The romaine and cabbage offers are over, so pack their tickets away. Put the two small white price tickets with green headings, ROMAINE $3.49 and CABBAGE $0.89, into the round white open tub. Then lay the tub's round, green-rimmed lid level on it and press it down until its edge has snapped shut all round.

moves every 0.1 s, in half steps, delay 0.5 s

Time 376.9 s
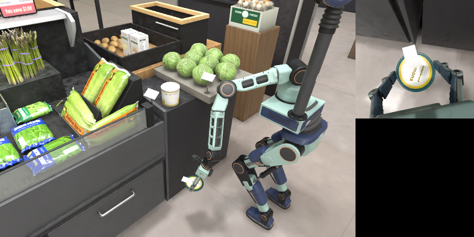C536 R526793498467593514540500592115e563651528

R500464500e501462497
R500468500e501466497
R500474500e502474499
R500482500e502482499
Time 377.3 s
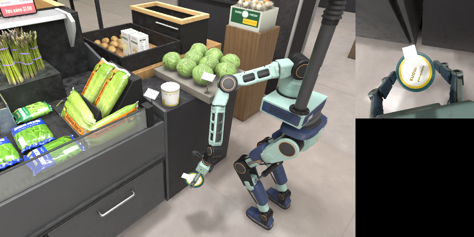C536 R526785498467593514540500592115e563643528

R500490500
hold
hold
R498498501
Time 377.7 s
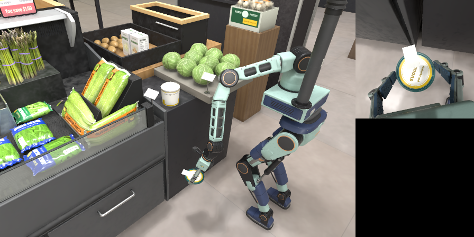C536 R526778498467593514540500592115e563636528

hold
hold
R501490502
R502480504
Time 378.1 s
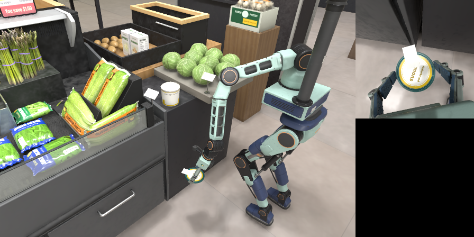C536 R526777498467593514540500592115e564635528

R501468506
R502456508
R502440510
R503428512
R503416516
